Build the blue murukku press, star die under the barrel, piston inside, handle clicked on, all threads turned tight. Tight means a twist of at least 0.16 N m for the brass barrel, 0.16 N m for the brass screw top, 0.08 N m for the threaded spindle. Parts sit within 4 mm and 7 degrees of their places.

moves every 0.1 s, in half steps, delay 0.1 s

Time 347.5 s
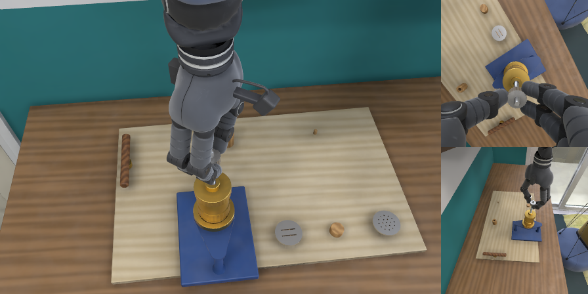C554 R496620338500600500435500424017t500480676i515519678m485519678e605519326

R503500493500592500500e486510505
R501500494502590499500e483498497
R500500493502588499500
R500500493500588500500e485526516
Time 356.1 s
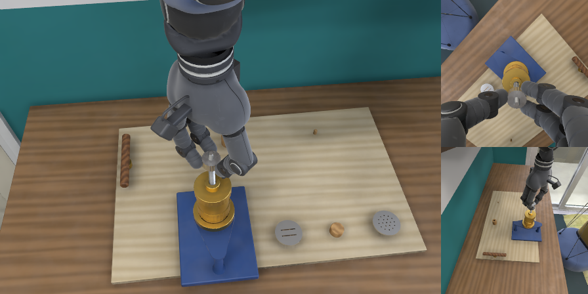C554 R496622337500600500427500568017t500480676i515518678m485519678e605521327

R499500496500492500500t500504499i500497499m500496499e481486491
R500500497500472500500t500499500i500501500m500501500e481486491
R500500497500450500500t500498500i500502500m500502500
R502500499500426500500t500497500i500503500m500503500
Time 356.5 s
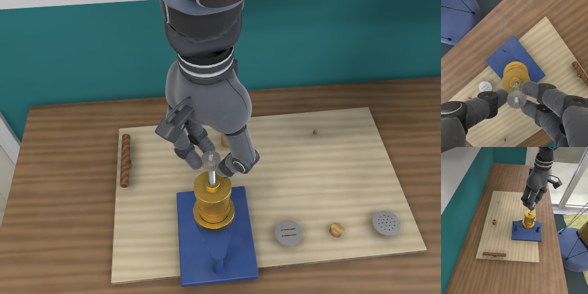C554 R496622337500600500415500553020t500478676i515520678m485521678e605516324

R500500500500408500500t500496500i500503500m500504500
R500500500499402498500t500495500i500505500m500505500e480492492
R499500498499400498500
R497500500500400500500m500502500e478488486
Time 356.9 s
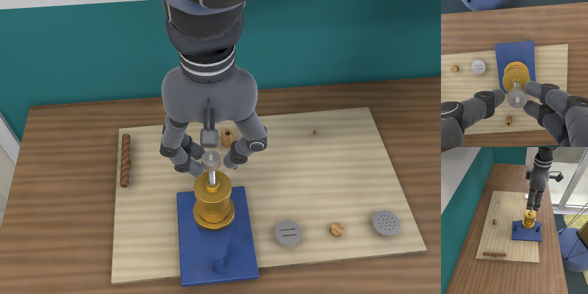C554 R496622338500600500401500487030t500473676i515525678m485526678e604512321

R497500500500402500500
R497500500500402500500e476488488
R497498500500402500500
R497500500499400498500e473486487
